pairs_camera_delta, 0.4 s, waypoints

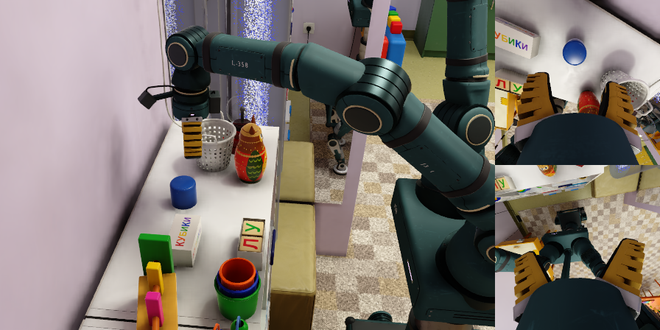R 196 -355 961, -1 82 58, 10 -57 81, 87. L -113 -48 993, -5 82 56, -15 -57 81, 69. Camera 679, 1 -82 -58

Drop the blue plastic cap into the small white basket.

R: position x=+0 y=+0 z=+0 | L: position x=-22 y=+50 z=+19 rotation rx=-0.1 ry=-11.5 rz=-6.3 grip=-1
